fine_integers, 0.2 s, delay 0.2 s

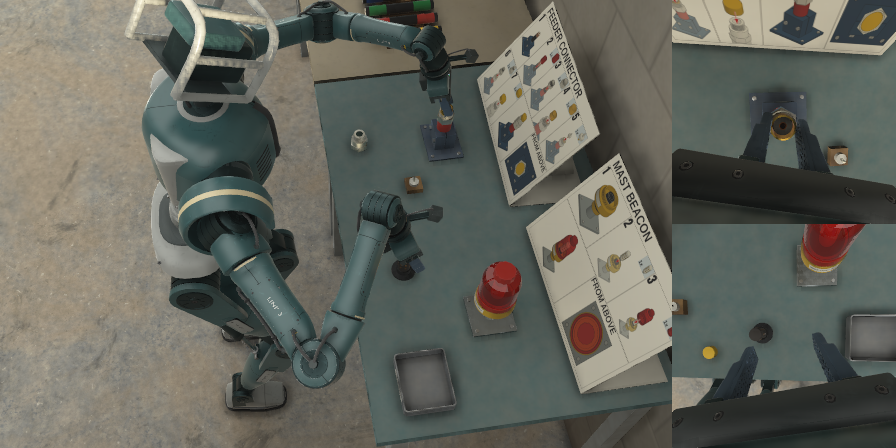R 409 -256 205, 35 7 -94, 22 -98 1, 67. L 587 177 141, 31 -8 -95, -23 -97 1, 29. Base. Camera 156 -1032 1564, 7 54 -84, 99 -13 -1
40895,-25584,20527,-30424,-3426,-5560,6677,58731,17721,14055,30347,-3558,4915,2854,0,0,0

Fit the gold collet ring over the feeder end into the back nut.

40880,-25603,20521,-30428,-3429,-5569,6677,58735,17715,13751,30348,-3557,4904,4054,-8,-1,0
